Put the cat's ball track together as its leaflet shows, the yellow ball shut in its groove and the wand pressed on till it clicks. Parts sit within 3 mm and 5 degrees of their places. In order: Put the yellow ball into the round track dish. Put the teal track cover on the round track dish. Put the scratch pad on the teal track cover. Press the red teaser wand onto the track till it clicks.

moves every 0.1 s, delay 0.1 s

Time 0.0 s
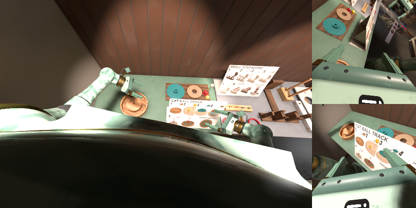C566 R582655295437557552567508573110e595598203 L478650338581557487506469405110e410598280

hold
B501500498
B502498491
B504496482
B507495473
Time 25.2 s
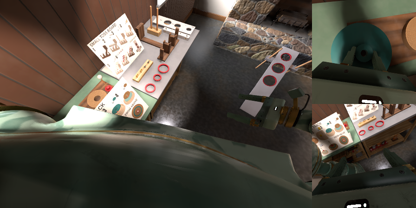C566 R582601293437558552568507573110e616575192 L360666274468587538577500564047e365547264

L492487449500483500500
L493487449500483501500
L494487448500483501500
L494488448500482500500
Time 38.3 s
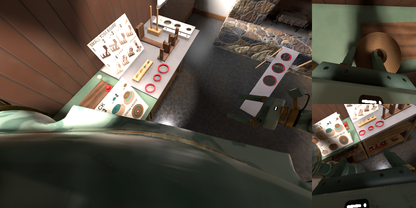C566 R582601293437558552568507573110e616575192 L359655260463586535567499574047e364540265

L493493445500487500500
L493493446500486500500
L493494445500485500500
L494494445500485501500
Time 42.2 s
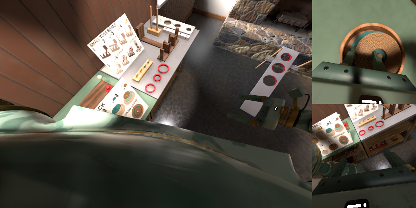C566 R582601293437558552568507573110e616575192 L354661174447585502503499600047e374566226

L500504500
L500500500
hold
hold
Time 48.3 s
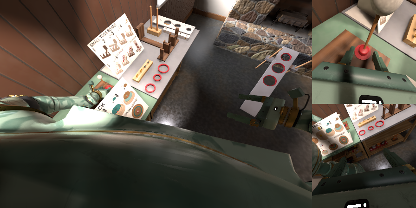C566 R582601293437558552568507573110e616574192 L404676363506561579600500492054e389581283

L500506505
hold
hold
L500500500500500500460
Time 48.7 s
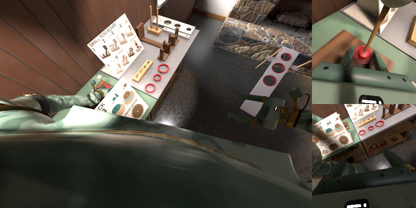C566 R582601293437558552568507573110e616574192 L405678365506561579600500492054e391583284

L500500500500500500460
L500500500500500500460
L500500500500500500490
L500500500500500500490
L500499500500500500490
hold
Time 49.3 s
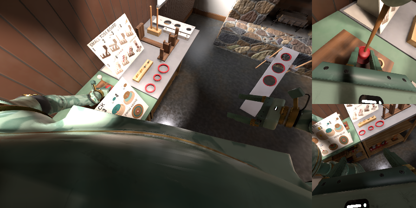C566 R582601293437558552568507573110e616574192 L405678365506561579600500492031e391583284

hold
hold
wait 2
L499495498
L497491495
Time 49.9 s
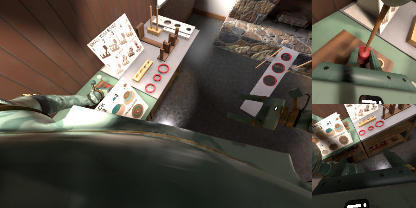C566 R582601293437558552568507573110e616574192 L404677364506561579600500492031e390582283

L490489485
L482489473
L475490463500499500500
L472491457500498499500
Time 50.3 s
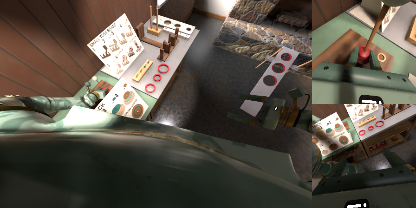C566 R582601293437558552568507573110e616574192 L397673354505562578600500493031e381576278

L473492454501496499500
L474493453501495500500
L474494453500494500500
L474494452500492500500
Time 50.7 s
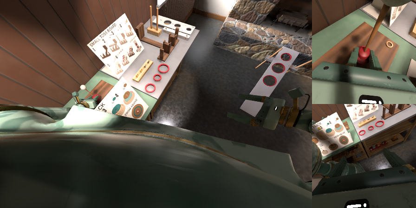C566 R582601293437558552568507573110e616574192 L385670334500562579600500500031e373567269

L475494451500490500500
L477494451500489500500
L478495450501488500500
L478495449501487500500
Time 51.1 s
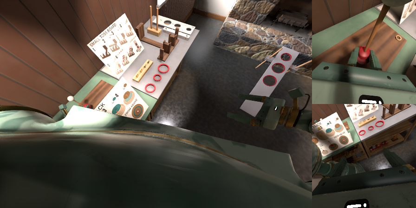C566 R582601293437558552568507573110e616574192 L375667313487562578599500516031e369562263

L479494448500486500500
L481494449500485501500
L481494447500484501500e498498489
L482494446500484500500
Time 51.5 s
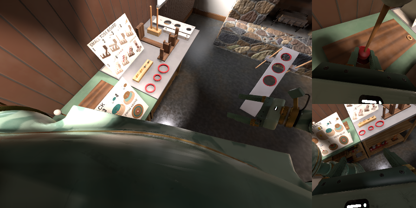C566 R582601293437558552568507573110e616574192 L366665290471562573593500537031e368559257

L484494446501484500500
L485494444501483500500
L486493444500483501500
L488493445500483501500
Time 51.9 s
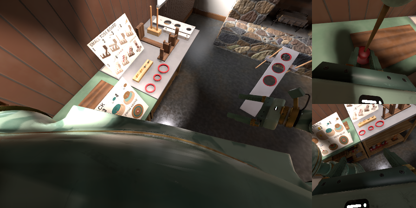C566 R582601293437558552568507573110e616574192 L360661267454562564581500558031e367559251

L489493445500482500500
L490493445500482500500
L492493444500482500500
L493493444500481501500
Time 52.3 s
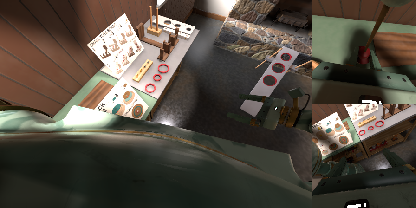C566 R582601293437558552568507573110e616574192 L355658243439562549563500578031e368560242

L494494446500481501500
L495494446500481500500e504502482
L497493447500482500500e504501485
L498493447500481500500e504503488
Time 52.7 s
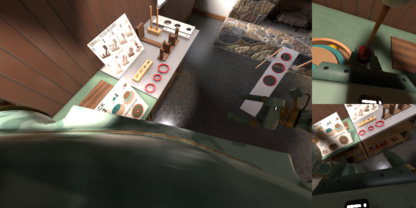C566 R582601293437558552568507573110e616574192 L353655219428562531539500592031e369560234

L499494445500482500500e505504487
L501495446500484500500e506506487
L503496447499488500500e508507484
L503498453499492500500e510507481
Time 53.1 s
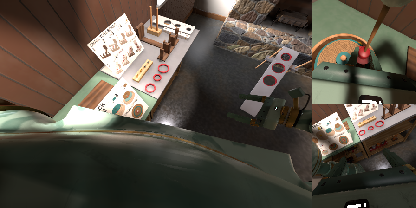C566 R582601293437558552568507573110e616574192 L353653196422562513517500599031e372562228

L503502467
L503505481500498500500
L501504493
hold
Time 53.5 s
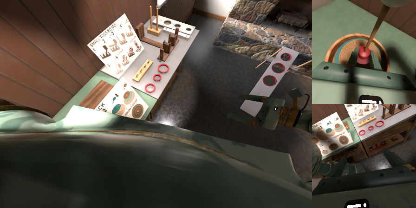C566 R582602293437558552568507573110e616575192 L354655186422561510513500599031e375565222

L500500501
hold
hold
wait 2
L500501501499500500500
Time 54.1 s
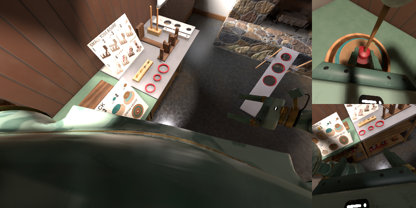C566 R582602293437558552568507573110e616575192 L354655186422562510513500599031e375565222

L499502501
L499504501499500500500
L499505501
L500505501
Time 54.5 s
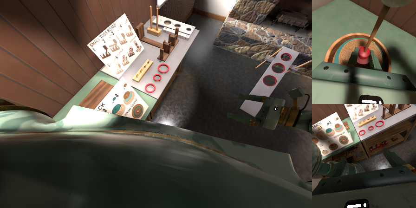C566 R582602293437558552568507573110e616575192 L354656187422562509513501599031e376566223

L500505500
L500505500
L500505500
L500505500
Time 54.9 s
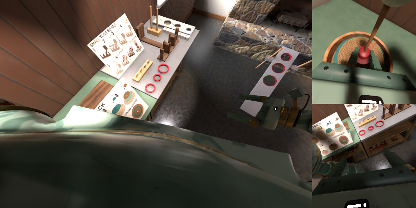C566 R582602293437558552568507573110e616575192 L354659187422562509513501599031e377567222

L500505500
L500504500
L500500500
hold
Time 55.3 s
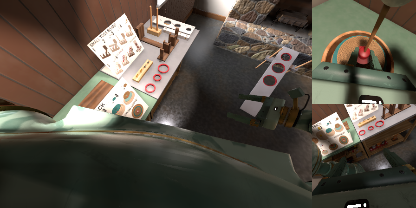C566 R582602293437558552568507573110e616575192 L354660187422562509513501599031e377568222

hold
hold
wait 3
L500504500
L500508500500500499500
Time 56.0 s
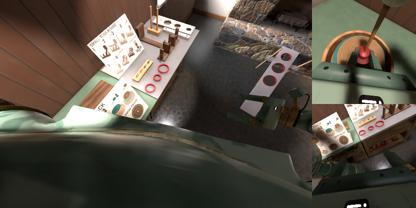C566 R582602293437558552568507573110e616574192 L354660187422562509513501599031e378568222

L500510500
L500512500
hold
hold
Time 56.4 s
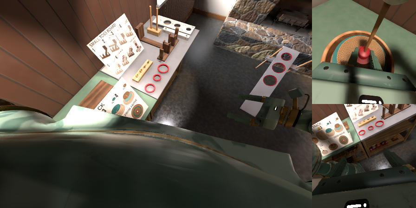C566 R582602293437557552568508573110e615575192 L353660186421560510514501599031e378569221

L500509500
L500506500
L500502500
L500498500
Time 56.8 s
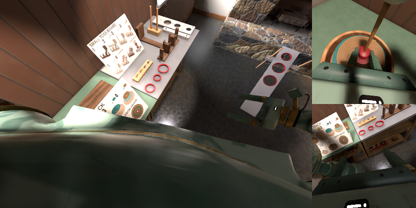C566 R582602293437558552568507573110e616575192 L354660187421561510513501599031e378569221

hold
L500497500499500500500
hold
hold
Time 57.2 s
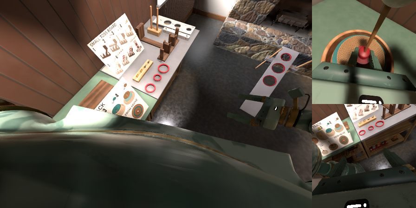C566 R582601293437558552568507573110e616574192 L354660187423563509513501599031e377568222

hold
L500499500500500500500
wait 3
L500500500
hold
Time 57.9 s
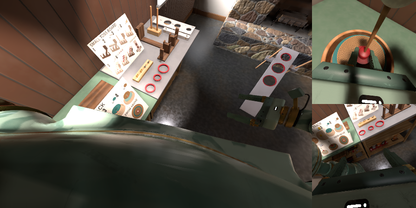C566 R582602293437558552568507573110e616574192 L354660187423563510513501599031e377568222

hold
hold
L500500500500500500525
hold
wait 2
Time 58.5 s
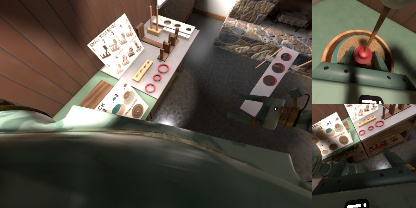C566 R582602293437558552568507573110e616575192 L354660187423563510513501599056e377568222

L501499500
L507493499500500501500
L514485499
L521476498e494490501
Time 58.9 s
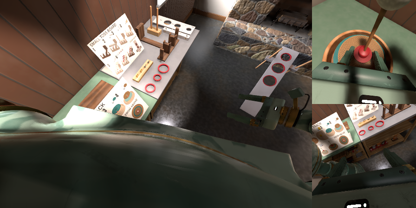C566 R582602293437558552568507573110e616575192 L357657186422562509513501599056e377566221

L525469497e493491505
L526465496e494493507
L523465497e495495507
L517472498e496496505
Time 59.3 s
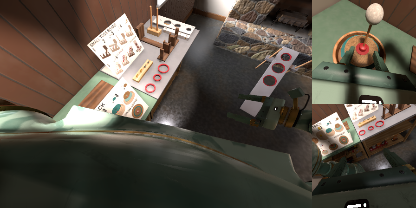C566 R582602293437558552568507573110e616575192 L368643185422562509513501599056e374563224

L511481498
L506490499
hold
L500500500
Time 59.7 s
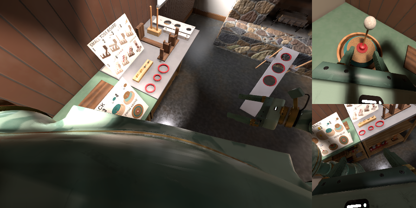C566 R582602293437558552568507573110e616575192 L371637185422562509513501599056e373562224

hold
hold
hold
hold
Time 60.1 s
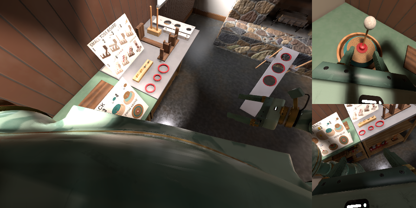C566 R582602293437558552568507573110e616575192 L371638185422562510513501599056e373562224

hold
hold
hold
hold
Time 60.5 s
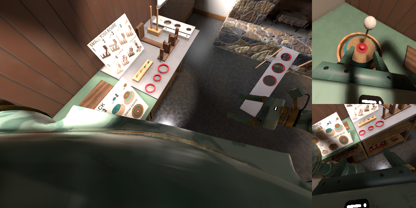C566 R582602293437558552568507573110e616575192 L371638185422562510513501599056e373562224

done
